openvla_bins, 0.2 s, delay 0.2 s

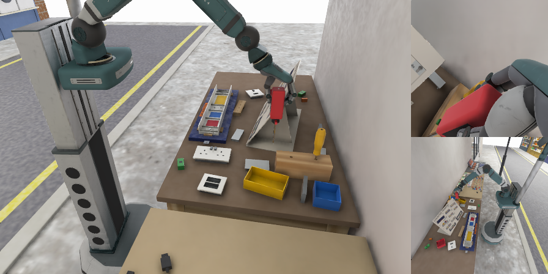R 250 -126 948, 4 84 54, 97 11 -24, 36, tips 15 20 124, 24 70 125, 7 71 125. Base. Camera 688, -3 -84 -54

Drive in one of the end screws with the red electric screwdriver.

102 114 150 129 120 122 56 128 128 128 128 128 128 128 128 128 128 128 128
